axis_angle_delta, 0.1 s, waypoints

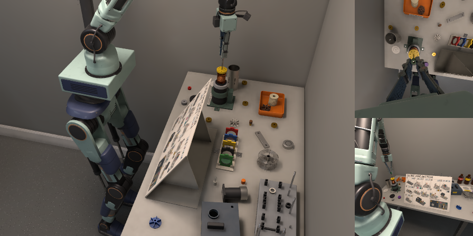R 475 237 270, 0 1 -100, 47 -88 -1, 14. Base. Camera 697 -1123 1109, -22 71 -66, 95 30 0

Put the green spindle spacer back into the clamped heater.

position: 0.0 -0.1 -0.6; rotation: -0.01 0.11 -0.99 0.4; gripper: 0.0
base: 0.0 0.0 0.0
